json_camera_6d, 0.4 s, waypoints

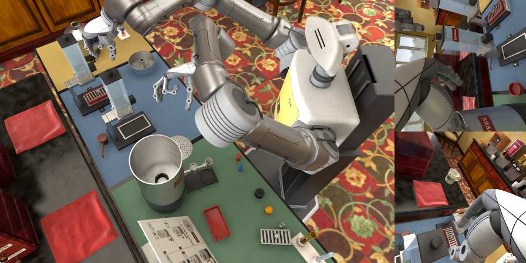R -306 -248 908, 0 52 86, -98 -18 11, 23, tips 14 24 134, 17 78 135, 7 47 80, -11 44 71. L -76 -97 913, -20 92 33, 95 27 -16, 83, tips 10 -1 134, 25 -101 135, 7 -101 135, -11 -43 71. Base. Camera 1076, 0 -53 -85
{"right": {"position": [-0.306, -0.248, 0.908], "rotation": [-0.213, 0.835, -0.507, -0.977, -0.184, 0.106], "gripper": 0.023, "thumb": [0.014, 0.024, 0.134], "index": [0.017, 0.078, 0.135], "middle": [0.007, 0.047, 0.080], "ring": [-0.011, 0.044, 0.071]}, "left": {"position": [-0.076, -0.097, 0.913], "rotation": [0.237, -0.280, 0.930, 0.950, 0.266, -0.162], "gripper": 0.083, "thumb": [0.010, -0.001, 0.134], "index": [0.025, -0.101, 0.135], "middle": [0.007, -0.101, 0.135], "ring": [-0.011, -0.043, 0.071]}, "base": [0.000, 0.000, 0.000]}

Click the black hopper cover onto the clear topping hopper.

{"right": {"position": [-0.304, -0.221, 0.917], "rotation": [-0.190, 0.837, -0.513, -0.982, -0.163, 0.097], "gripper": 0.023, "thumb": [0.014, 0.023, 0.134], "index": [0.017, 0.078, 0.135], "middle": [0.007, 0.047, 0.080], "ring": [-0.011, 0.044, 0.071]}, "left": {"position": [-0.137, -0.190, 0.978], "rotation": [0.318, 0.117, 0.941, 0.774, 0.540, -0.329], "gripper": 0.083, "thumb": [0.010, -0.002, 0.134], "index": [0.025, -0.101, 0.135], "middle": [0.007, -0.101, 0.135], "ring": [-0.011, -0.043, 0.071]}, "base": [0.000, 0.000, 0.000]}
